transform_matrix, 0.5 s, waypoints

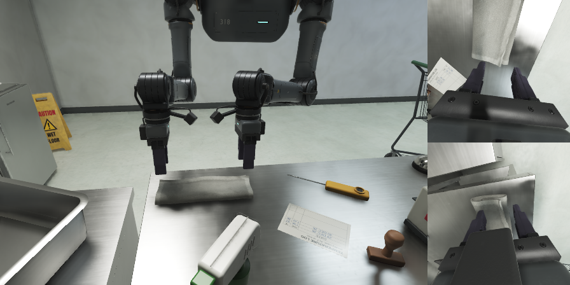R 510 -225 979, 13 3 -99, -97 -18 -14, 57. L 467 6 980, 14 2 -99, -97 -18 -14, 54. Base. Camera 1052 -48 1344, -88 -6 -47, -7 100 1
right matrix: 0.180 -0.975 0.133 0.510 -0.984 -0.177 0.028 -0.225 -0.004 -0.136 -0.991 0.979; gripper: 0.057
left matrix: 0.178 -0.974 0.140 0.467 -0.984 -0.177 0.024 0.006 0.001 -0.142 -0.990 0.980; gripper: 0.054
base: 0.000 0.000 0.000

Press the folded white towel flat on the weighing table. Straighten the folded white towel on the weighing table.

right matrix: 0.191 -0.981 -0.008 0.517 -0.981 -0.191 0.006 -0.223 -0.007 0.007 -1.000 0.929; gripper: 0.028
left matrix: 0.189 -0.982 0.002 0.475 -0.982 -0.189 0.004 0.005 -0.003 -0.003 -1.000 0.928; gripper: 0.028
